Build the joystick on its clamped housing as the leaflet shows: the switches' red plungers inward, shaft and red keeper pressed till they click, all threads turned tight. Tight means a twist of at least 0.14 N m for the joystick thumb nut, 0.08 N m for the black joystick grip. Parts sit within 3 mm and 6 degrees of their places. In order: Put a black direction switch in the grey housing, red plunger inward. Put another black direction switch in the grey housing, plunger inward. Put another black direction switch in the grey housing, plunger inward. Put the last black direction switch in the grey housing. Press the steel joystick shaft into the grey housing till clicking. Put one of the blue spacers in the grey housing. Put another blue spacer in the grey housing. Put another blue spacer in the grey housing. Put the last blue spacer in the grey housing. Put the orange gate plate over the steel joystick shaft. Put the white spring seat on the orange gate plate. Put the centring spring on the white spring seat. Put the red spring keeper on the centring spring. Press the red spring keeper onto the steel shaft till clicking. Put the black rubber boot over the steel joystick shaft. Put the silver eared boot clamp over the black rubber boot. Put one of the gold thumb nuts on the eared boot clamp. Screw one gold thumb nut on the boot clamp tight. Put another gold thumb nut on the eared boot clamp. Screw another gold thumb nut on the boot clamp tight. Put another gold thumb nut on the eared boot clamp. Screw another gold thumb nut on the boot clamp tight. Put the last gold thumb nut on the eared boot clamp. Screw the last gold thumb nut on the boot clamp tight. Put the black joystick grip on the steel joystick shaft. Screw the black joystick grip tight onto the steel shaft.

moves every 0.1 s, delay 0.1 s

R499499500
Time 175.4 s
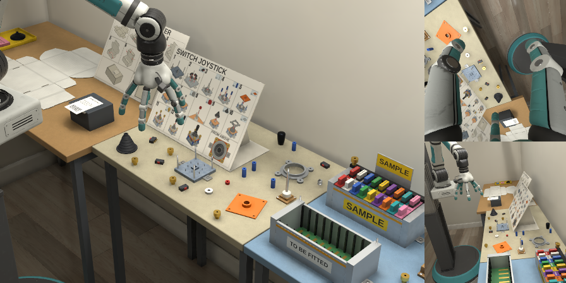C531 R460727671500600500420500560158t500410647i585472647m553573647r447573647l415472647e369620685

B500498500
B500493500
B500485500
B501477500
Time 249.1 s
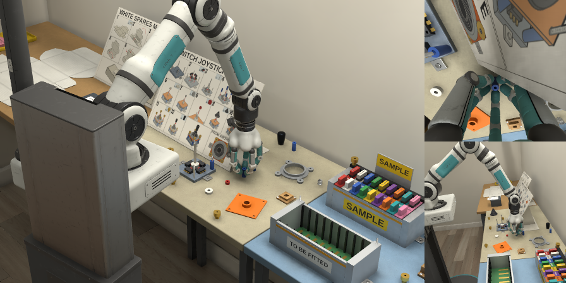C531 R525799709500600500587500452017t500484647i516495647m510513647r490514646l485495647e489649669

Rt500505500i495501500m497496500l505502500
Rt500505500i495501500r503496500l505502500
Rt500500499m500500499r500500499l500500499
Rt500505497i494502497m495494496r503495497l507502496
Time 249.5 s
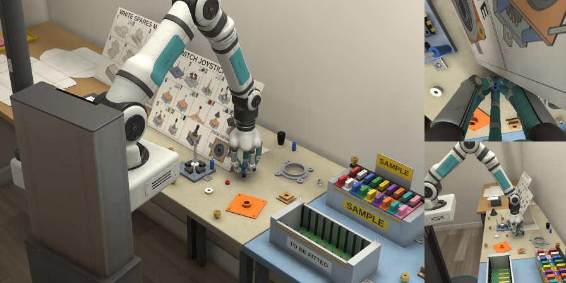C531 R525799709500600500587500452011t500488648i512496648m508511648r491512647l487496648e489649669

Rt500509495i489503493m492489493r506491494l512503493
R500499499t500512494i486505491m490486491r509488492l515504491
R500492498t500511494i487504491m491487491
R498483498
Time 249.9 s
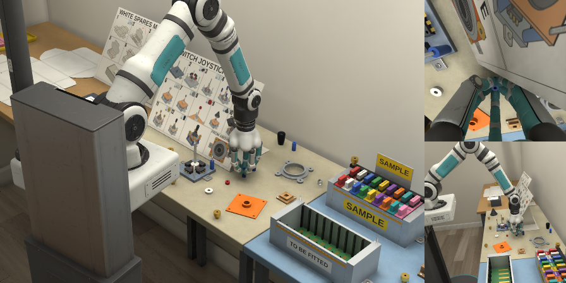C531 R525799708500600500587500452009t500489647i510496647m507510647r492511646l488496647e489649669

R490471495500502500500i488505492
R480462493500505500500
R467464491500508500500
R456472490500510500500
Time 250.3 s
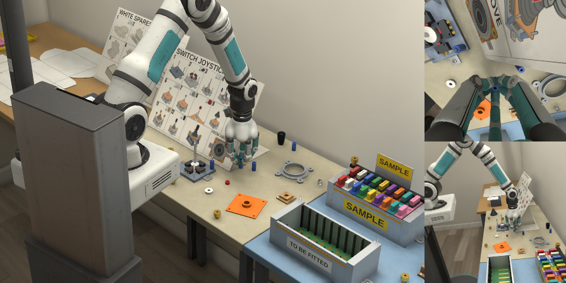C531 R519786707500600500585500447008t500489647i510496646m507510647r492511646l488496647e479637662

R449480490500511500500
R448486491500510500500
R449494491500507501500
R454501492500504501500
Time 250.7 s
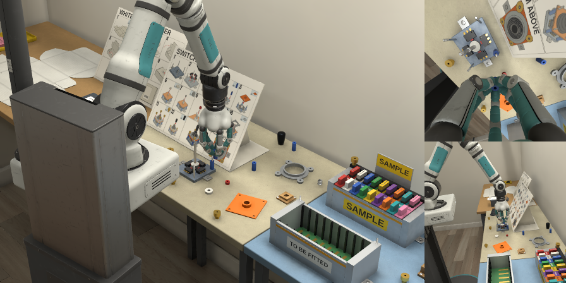C531 R497778703501600500576499435008t500489647i510496646m507510647r492511646l488496647e466628657

R471508495
R488512498
R497509498
hold
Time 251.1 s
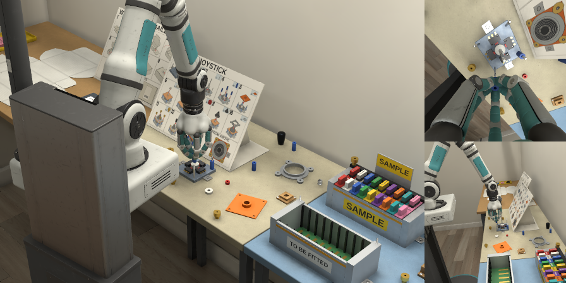C531 R486782701500600500574500433008t500489647i510496646m507510647r492511646l488496647e464629660

hold
hold
R501501500i489506493
R501502502499500501500
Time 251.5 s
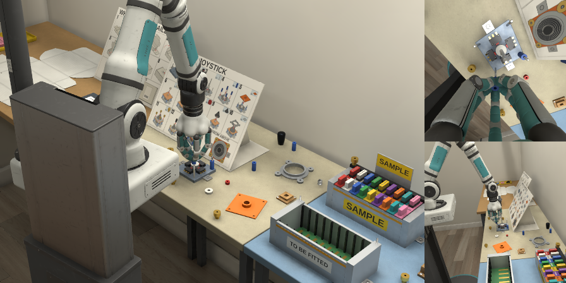C531 R486782701500600500574500433008t500489647i510496646m507510647r492511646l488496647e464629660

hold
hold
R500501499
R500504499
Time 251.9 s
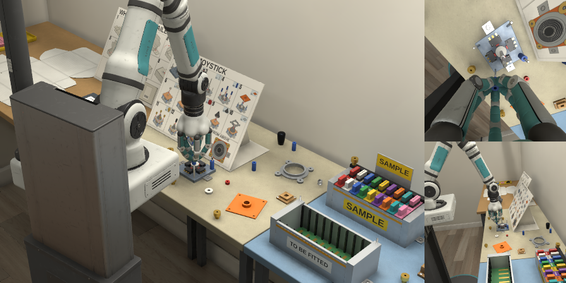C531 R486783702499600499574500433009t500489647i511497646m507510647r492511646l488496647e464630661

R501506499
R501508498
R500513498
R500518499
